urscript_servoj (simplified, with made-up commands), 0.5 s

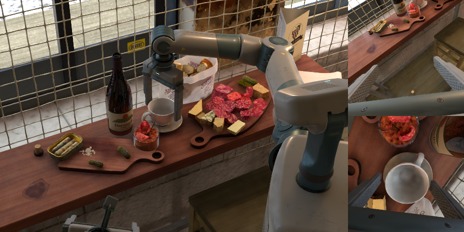R joints 48 79 -41 99 -96 98 -45, 494 -597 64, 0 0 -100, 88 -48 0, 114. L joints 55 35 -39 135 -103 79 0, 491 15 195, 23 -75 -62, -97 -18 -14, 128. Torso joints 764. Camera 163 841 1233, 16 -76 -63, -98 -21 2
right: servoj([0.8395, 1.3855, -0.7240, 1.7278, -1.6769, 1.7115, -0.7890])
right: rq_move(28)
left: servoj([0.9578, 0.6050, -0.6722, 2.3610, -1.7901, 1.3841, 0.0077])
left: rq_move(0)
set_torso([0.764])

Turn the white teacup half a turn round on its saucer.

right: servoj([0.8266, 1.3858, -0.7291, 1.7283, -1.6800, 1.6933, -0.7887])
right: rq_move(98)
